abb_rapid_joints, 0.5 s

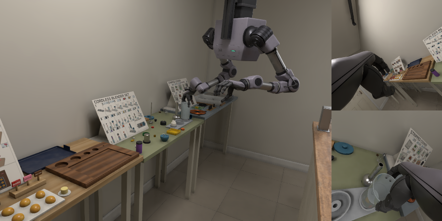R joints -48 1 119 -36 -80 108, 99 -382 928, -1 0 -100, -13 -99 0, 73, tips 15 4 125, 25 92 126, 5 91 125, -12 43 56, -28 39 51. L joints -40 17 139 0 -19 5, 370 281 1145, 67 -2 -74, -72 22 -66, 40, tips 15 -19 124, 23 -74 125, 5 -75 125, -13 -75 122, -34 -75 109. Torso joints 648. Base. Camera 1277 1230 1393, -50 -83 -26, -86 51 6
T_ROB_R: MoveAbsJ [-48.1,1.1,118.9,-36.3,-79.7,107.8], vmax, fine, tool0;
T_ROB_R: g_MoveTo 72.7;
T_ROB_R: Set_thumb [15.0,3.6,124.9];
T_ROB_R: Set_index [24.6,91.8,125.6];
T_ROB_R: Set_middle [5.0,90.8,125.2];
T_ROB_R: Set_ring [-11.7,42.6,55.7];
T_ROB_R: Set_little [-27.6,39.4,51.5];
T_ROB_L: MoveAbsJ [-40.1,17.2,138.8,0.1,-19.2,5.4], vmax, fine, tool0;
T_ROB_L: g_MoveTo 40.4;
T_ROB_L: Set_thumb [15.1,-19.0,124.1];
T_ROB_L: Set_index [22.9,-74.3,125.4];
T_ROB_L: Set_middle [5.0,-74.6,125.3];
T_ROB_L: Set_ring [-13.3,-74.7,121.8];
T_ROB_L: Set_little [-33.9,-75.0,109.5];
Set_torso [647.8];
Set_base [0.0,0.0,0.0];

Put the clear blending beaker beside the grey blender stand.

T_ROB_R: MoveAbsJ [-48.2,1.6,118.2,-35.9,-79.2,108.6], vmax, fine, tool0;
T_ROB_R: g_MoveTo 57.7;
T_ROB_R: Set_thumb [19.1,46.7,117.9];
T_ROB_R: Set_index [22.6,68.2,124.7];
T_ROB_R: Set_middle [5.0,68.9,121.4];
T_ROB_R: Set_ring [-11.6,42.6,55.7];
T_ROB_R: Set_little [-27.3,39.1,51.8];
T_ROB_L: g_MoveTo 40.3;
T_ROB_L: Set_thumb [15.2,-18.9,124.1];
T_ROB_L: Set_index [22.7,-73.8,125.3];
T_ROB_L: Set_middle [5.0,-74.0,125.3];
T_ROB_L: Set_ring [-13.6,-75.1,121.7];
T_ROB_L: Set_little [-34.0,-75.2,109.5];
Set_base [0.0,-0.1,0.0];
